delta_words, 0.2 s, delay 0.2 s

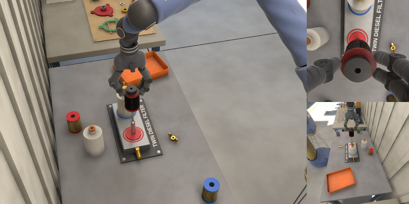R -73 902 987, 0 100 0, 97 0 26, 49, tips 0 -37 177, 15 34 178, -15 35 178. Base. Camera 1164, 1 70 72, 100 -1 0

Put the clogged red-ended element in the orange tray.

R right 10 up 24 away 75 tipaway 0 close 15t500513497i500491498m500490498 B500500500
